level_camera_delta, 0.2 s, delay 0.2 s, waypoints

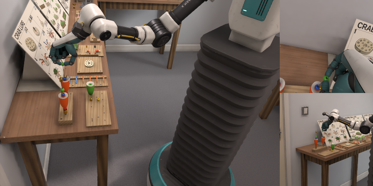R -247 508 764, -3 97 -26, -99 1 15, 2, tips 18 33 106, 18 57 108, 7 43 68, -10 41 61, -21 40 55. Base. Camera 691, 6 62 78, 100 -10 0

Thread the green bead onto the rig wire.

R500510499500500500499t500502499i501496498m500500500r500500500l500500500 B500500500
